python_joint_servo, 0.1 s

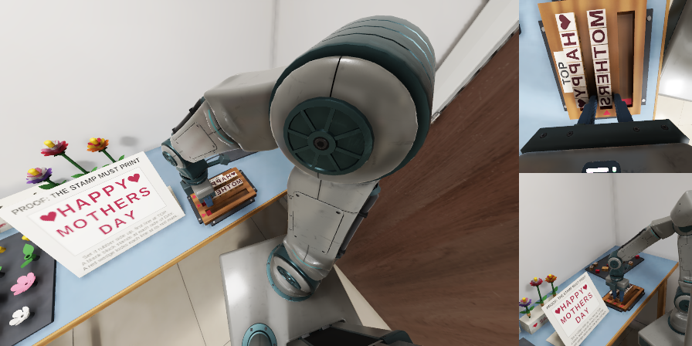R joints -31 1 9 130 0 49 112, 318 213 31, 0 0 -100, -95 -30 0, 32. Torso joints 327. Camera -4 129 531, 59 -18 -79, -28 -96 0
arm.servo_j([-0.537, 0.023, 0.155, 2.265, -0.002, 0.858, 1.957])
arm.gripper.move(0.032)
torso.move(0.327)

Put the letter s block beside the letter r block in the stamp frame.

arm.servo_j([-0.536, 0.018, 0.155, 2.260, 0.000, 0.869, 1.955])
arm.gripper.move(0.038)
